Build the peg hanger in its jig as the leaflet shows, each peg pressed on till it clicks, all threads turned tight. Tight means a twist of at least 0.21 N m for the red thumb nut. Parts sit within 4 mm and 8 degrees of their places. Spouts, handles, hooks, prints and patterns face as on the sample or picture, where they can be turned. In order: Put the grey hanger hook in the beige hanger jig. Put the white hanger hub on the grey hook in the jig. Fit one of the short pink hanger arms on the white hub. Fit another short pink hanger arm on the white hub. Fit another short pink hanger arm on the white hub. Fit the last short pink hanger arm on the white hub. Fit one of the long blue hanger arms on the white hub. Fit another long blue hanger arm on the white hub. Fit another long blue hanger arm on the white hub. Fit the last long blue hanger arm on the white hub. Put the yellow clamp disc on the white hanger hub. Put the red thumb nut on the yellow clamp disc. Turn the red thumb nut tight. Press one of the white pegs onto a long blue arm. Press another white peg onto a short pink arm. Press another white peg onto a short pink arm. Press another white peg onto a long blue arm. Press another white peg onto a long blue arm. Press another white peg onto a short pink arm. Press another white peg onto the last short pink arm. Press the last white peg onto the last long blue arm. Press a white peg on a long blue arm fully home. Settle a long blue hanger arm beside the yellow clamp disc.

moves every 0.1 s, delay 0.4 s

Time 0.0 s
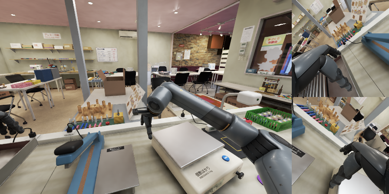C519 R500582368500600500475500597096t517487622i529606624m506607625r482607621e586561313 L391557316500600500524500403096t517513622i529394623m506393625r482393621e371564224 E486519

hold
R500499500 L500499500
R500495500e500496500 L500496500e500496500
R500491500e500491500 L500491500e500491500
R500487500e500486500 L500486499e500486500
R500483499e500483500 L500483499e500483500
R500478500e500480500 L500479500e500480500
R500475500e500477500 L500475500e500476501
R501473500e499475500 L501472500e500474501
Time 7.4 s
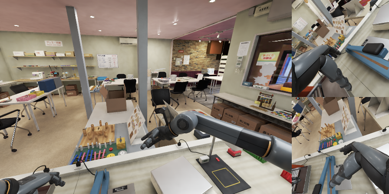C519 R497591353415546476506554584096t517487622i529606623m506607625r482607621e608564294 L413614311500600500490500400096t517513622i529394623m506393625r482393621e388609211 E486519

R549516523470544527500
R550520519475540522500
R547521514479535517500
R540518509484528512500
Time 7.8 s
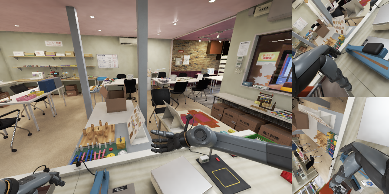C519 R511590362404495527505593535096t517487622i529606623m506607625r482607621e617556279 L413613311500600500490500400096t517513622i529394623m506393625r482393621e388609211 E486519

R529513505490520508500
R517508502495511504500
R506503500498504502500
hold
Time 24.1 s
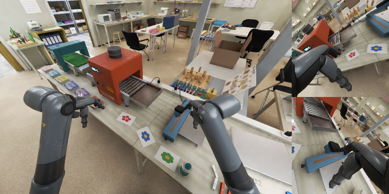C543 R559616338500600500499500600096t517487622i529606623m506607625r482607621e583620245 L436604332500600500466500406096t517513622i529394623m506393625r482393621e419621250 E500543

B497500509
B496500509
B496500509
B497500509
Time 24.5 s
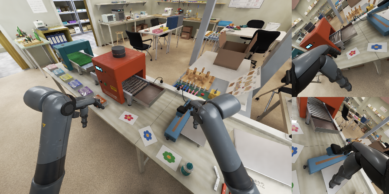C543 R559616338500600500500500600096t517487622i529606623m506607625r482607621e583620246 L436604332500600500466500406096t517513622i529394623m506393625r482393621e419621250 E500543

B497500509
B497500509
Ri500499500 B497500509
B497500508
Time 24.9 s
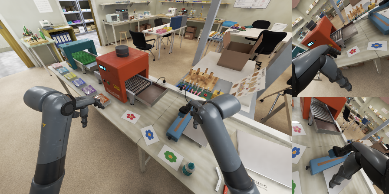C543 R559616338500600500500500600096t517487622i529606623m506607625r482607621e583620246 L436604332500600500466500406096t517513622i529394623m506393625r482393621e419621250 E500543

B497500508
B497500507
B498500507
B498500507
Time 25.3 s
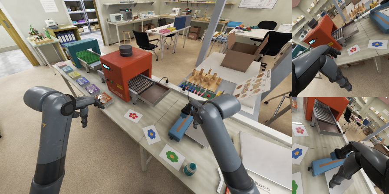C543 R559616338500600500500500600096t517487622i529606623m506607625r482607621e583620245 L436604332500600500466500406096t517513622i529394623m506393625r482393621e419621250 E500543

B498500507
B498500506
B498500505
B498500505
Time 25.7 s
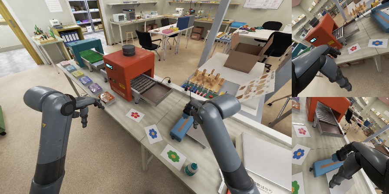C543 R559616338500600500500500600096t517487622i529606623m506607625r482607621e583620246 L436604332500600500466500406096t517513622i529394623m506393625r482393621e419621250 E500543

B498500505
Ri500498500 B498500504
Ri500497501 B499500503
Ri500495501 B499500502
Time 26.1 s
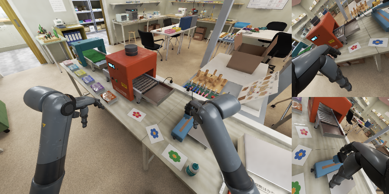C543 R559616338500600500500500600096t517487622i529606623m506607625r482607621e583620246 L436604332500600500466500406096t517513622i529394623m506393625r482393621e419621250 E500543

Ri499494502 B499500502
Ri499493502
Ri499493502 B500500501
Ri499493502 B500500501
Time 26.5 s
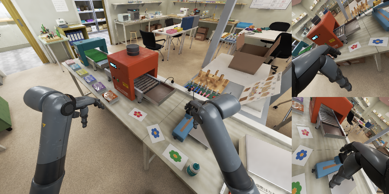C543 R559616338500600500499500600096t517487622i529606623m506607625r482607621e583620246 L436604332500600500466500406096t517513622i529394623m506393625r482393621e419621250 E500543

Ri499493502 B498500507
Ri499494501 B494500517
B489499530
R498499498i501506499 B486499541
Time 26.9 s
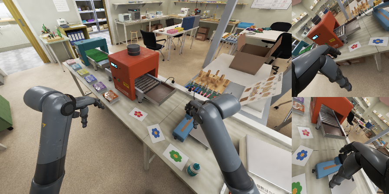C543 R559616338500600500499500600096t517487622i529601624m506607625r482607621e583620246 L436604332500600500466500406096t517513622i529394623m506393625r482393621e419621250 E500543

Ri501511498 L498499497 B483499550
Ri501510498 B479499557
R500500501i501505498 B476498564
L500499499 B475498571
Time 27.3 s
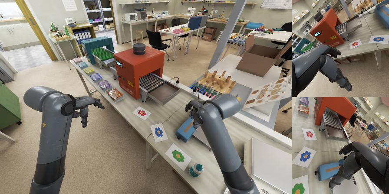C543 R559616337500600500499500600096t517487622i528594626m506608624r482607621e582620245 L436605332500600500466500406096t517513622i529394623m506393625r482393621e419621249 E500543

B473498575
R499499499 L499500499 B472498577
B471498580
R500500499 B471497581
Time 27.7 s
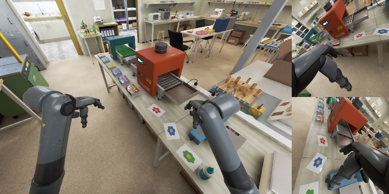C543 R559616338500600499499501600096t517487622i529604624m506607625r482607621e583620244 L436604332500600500466500406096t517513622i529394623m506393625r482393621e420621253 E500543

B472497579
B473498574
B474498568
B476498564
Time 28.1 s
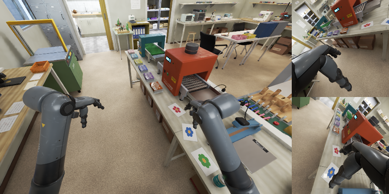C543 R559616338500600500499500600096t517487622i529602625m506607625r482607621e584620245 L436605332500600500466500406096t517513622i529394623m506393625r482393621e420621253 E500543

B479498559
R501500500 B482498549
L501500501 B486499540
B489499530
